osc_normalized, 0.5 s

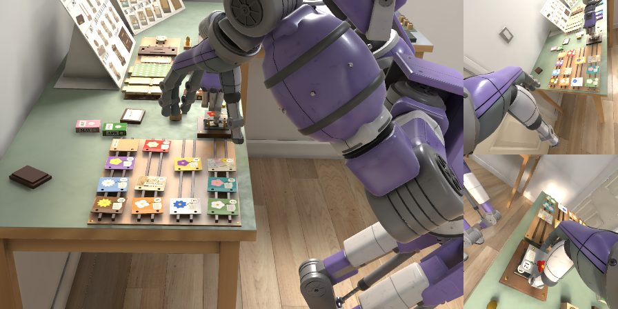R 402 -271 42, 0 2 -100, 4 100 2, 35, tips 15 11 124, 15 79 126, 6 44 71, -10 40 63. L 421 340 323, 0 -1 -100, -67 75 0, 96, tips 15 12 123, 21 -106 124, 4 -106 125, -13 -107 122. Base. Camera 417 1060 676, -4 -87 -49, -100 2 4

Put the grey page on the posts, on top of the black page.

[-0.001, 0.000, -0.095, 0.000, 0.000, 0.000, 0.35, 0.000, -0.009, 0.000, 0.005, 0.006, 0.001, 0.000, 0.000, 0.001, 0.000, 0.000, 0.000, 0.000, 0.000, 0.000, 0.000, 0.000, 0.000, -1.00, 0.000, 0.000, 0.000, 0.000, 0.000, 0.000, 0.000, 0.000, 0.000, 0.000, 0.000, 0.000, 0.000, 0.000, 0.000]
